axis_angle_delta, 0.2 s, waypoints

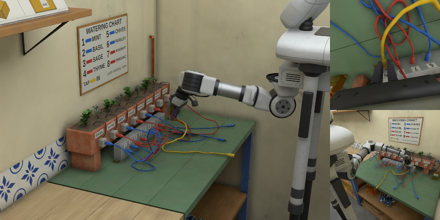R 807 -219 77, 34 0 -94, 3 100 1, 12. Base. Camera -127 1947 928, 39 -86 -33, -91 -41 1

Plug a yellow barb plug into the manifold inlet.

position: 1.5 -0.1 -2.7; rotation: 0.00 0.00 1.00 2.0; gripper: 0.0
base: 0.0 0.0 0.0
